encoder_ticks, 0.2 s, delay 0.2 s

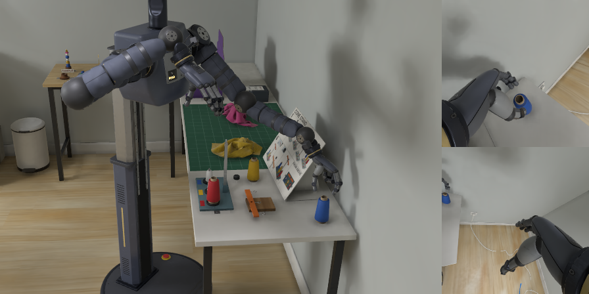R joints 88 78 -56 126 -98 91 -134, 440 -322 1358, 0 0 -100, 100 0 0, 96, tips 15 -12 123, 21 106 124, 4 106 125, -13 107 122, -28 104 102. L joints 40 9 -28 47 23 -41 34, 711 147 922, 7 -34 -94, -98 -22 1, 56, tips 15 -11 124, 24 -82 125, 6 -82 125, -10 -40 66, -21 -39 59. Torso joints 902. Base. Camera 1179 -1571 1903, -43 80 -42, 87 49 2
3054,2937,1415,3487,932,3088,523,96,15,-12,123,21,106,124,4,106,125,-13,107,122,-28,104,102,2505,2149,1731,2580,2308,1583,2431,56,15,-11,124,24,-82,125,6,-82,125,-10,-40,66,-21,-39,59,902,0,0,2048

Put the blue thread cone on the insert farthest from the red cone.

3053,2937,1415,3486,932,3088,522,96,15,-12,123,21,106,124,4,106,125,-13,107,122,-28,104,102,2506,2143,1731,2558,2304,1602,2429,57,15,-10,124,24,-82,125,6,-82,125,-10,-40,65,-21,-39,60,902,0,0,2048
